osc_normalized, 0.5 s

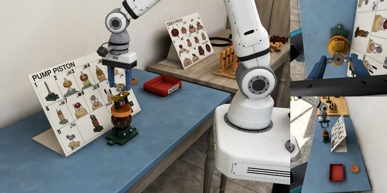R 510 26 212, 0 1 -100, 96 -30 0, 55. Base. Camera 259 999 647, 15 -89 -43, -99 -17 0

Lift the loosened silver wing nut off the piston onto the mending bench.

[-0.008, 0.024, 0.078, 0.000, 0.000, 0.001, 0.20, 0.000, 0.000, 0.000]
